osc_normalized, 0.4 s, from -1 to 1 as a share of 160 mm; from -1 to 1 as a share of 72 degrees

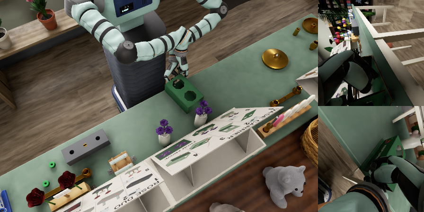R 349 81 917, -32 -26 -91, 94 -1 -33, 0, tips 28 65 79, 25 92 102, 5 34 54. L 392 39 873, 73 6 -68, -16 98 -9, 0, tips 18 -37 68, 16 -33 101, 5 -37 63. Base. Camera 969 -357 1962, -42 22 -88, 50 87 -2

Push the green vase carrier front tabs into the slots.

[0.001, -0.001, 0.003, 0.010, 0.002, 0.001, 1.00, 0.000, 0.000, 0.000, 0.002, -0.007, 0.001, 0.000, 0.000, 0.000, 0.000, 0.000, 0.000, 0.000, 0.000, 0.000, 1.00, 0.000, 0.000, 0.000, 0.006, 0.009, -0.001, 0.000, 0.000, 0.000, 0.000, 0.000, 0.000]
